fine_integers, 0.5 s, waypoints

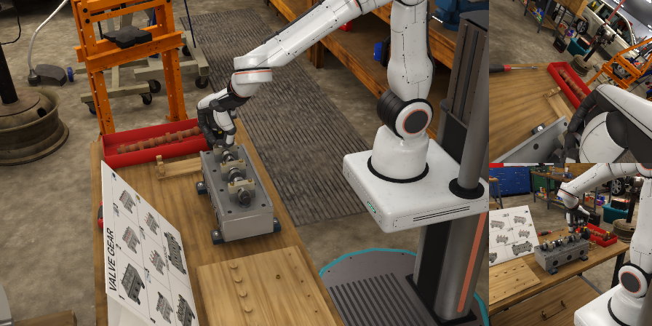R 558 -98 154, 1 1 -100, 47 -88 0, 0, tips 25 54 155, 26 79 157, 9 64 90, -15 61 80, -32 60 73. Base. Camera 758 1172 958, -17 -81 -56, -97 24 -5
55825,-9764,15365,-30448,-7544,-137,0,2456,5439,15512,2598,7864,15748,920,6356,8966,-1478,6127,8004,-3161,5953,7293,0,0,0

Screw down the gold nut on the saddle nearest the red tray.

55867,-9235,15197,-30767,6330,129,0,2614,6480,14982,2820,6725,15112,915,6389,9030,-1504,6163,7951,-3102,5948,7302,1,13,1
